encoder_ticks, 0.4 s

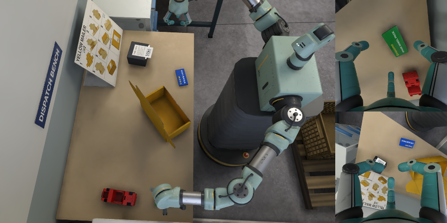R joints 121 40 -98 84 -117 133 90, 509 -263 367, 0 -3 -100, 6 100 -3, 35, tips 0 -25 132, 22 12 132, -22 13 133. L joints 90 58 -102 60 -113 96 66, 539 533 84, -1 0 -100, -7 100 0, 109, tips 0 63 147, 54 -31 147, -54 -31 147. Torso joints 348. Base. Camera 539 544 1278, 0 -35 -94, -100 -4 1
3430,2503,931,3007,712,3565,3067,35,0,-25,132,22,12,132,-22,13,133,3075,2705,891,2728,759,3143,2801,109,0,63,147,54,-31,147,-54,-31,147,348,0,0,2048

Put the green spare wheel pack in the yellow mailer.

3430,2502,931,3007,712,3565,3067,35,0,-26,132,22,12,132,-22,13,132,3044,2696,900,2708,770,3114,2802,93,0,52,147,46,-26,147,-45,-26,147,348,0,0,2048
